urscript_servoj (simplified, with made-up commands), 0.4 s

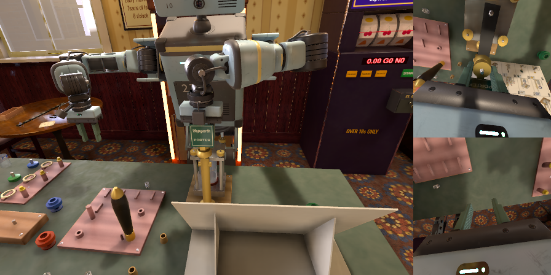R joints 125 87 -109 126 -92 86 37, 353 -412 963, 0 0 -100, 4 -100 0, 43. L joints 122 19 -97 93 100 -86 69, 486 45 1027, 0 0 -100, 7 100 0, 37. Torso joints 454. Base. Camera 1042 137 1346, -87 -13 -47, -12 99 -5
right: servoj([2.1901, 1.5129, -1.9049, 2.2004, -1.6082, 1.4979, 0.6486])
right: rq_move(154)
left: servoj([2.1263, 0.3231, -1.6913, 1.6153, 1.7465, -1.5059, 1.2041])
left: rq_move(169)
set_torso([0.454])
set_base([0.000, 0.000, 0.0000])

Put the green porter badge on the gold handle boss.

right: servoj([2.2426, 1.2550, -1.9681, 2.0728, -1.5376, 1.4291, 0.4182])
right: rq_move(116)
left: servoj([2.1186, 0.3213, -1.7147, 1.6125, 1.7479, -1.4806, 1.1985])
left: rq_move(139)
set_base([0.000, 0.000, -0.0001])
